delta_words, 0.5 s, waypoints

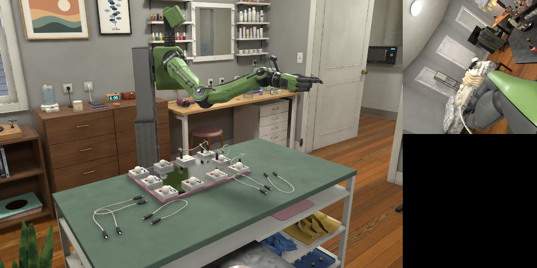R 446 175 1259, 100 1 -9, -9 15 -99, 1, tips 14 34 125, 16 56 127, 6 45 65, -10 42 59. Base. Camera 1415, -1 29 96, 100 2 0

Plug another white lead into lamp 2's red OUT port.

R left 2 near 2 close 1t502511497i502489496m500500500r500500500 B500500422
